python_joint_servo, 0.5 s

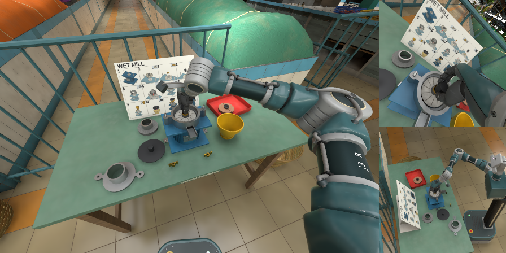R joints 90 35 -83 105 59 -75 58, 582 -11 190, 2 1 -100, 97 25 2, 22, tips 15 26 124, 24 63 125, 7 64 125, -10 43 56, -22 42 51. Torso joints 606. Base. Head -3 47. Camera 132 -8 566, 67 -4 -74, -6 -100 0
arm.servo_j([1.566, 0.609, -1.452, 1.830, 1.037, -1.306, 1.020])
arm.gripper.move(0.022)
arm.move_thumb(0.015, 0.026, 0.124)
arm.move_index(0.024, 0.063, 0.125)
arm.move_middle(0.007, 0.064, 0.125)
arm.move_ring(-0.010, 0.043, 0.056)
arm.move_little(-0.022, 0.042, 0.051)
torso.move(0.606)
base.move(0.000, 0.000, 0.000)
head.move(-0.060, 0.828)

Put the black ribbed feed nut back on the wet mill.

arm.servo_j([1.587, 0.608, -1.436, 1.827, 1.065, -1.328, 1.009])
arm.gripper.move(0.036)
arm.move_thumb(0.014, 0.017, 0.124)
arm.move_index(0.024, 0.074, 0.126)
arm.move_middle(0.007, 0.074, 0.125)
arm.move_ring(-0.010, 0.042, 0.058)
arm.move_little(-0.022, 0.041, 0.053)
head.move(-0.062, 0.827)
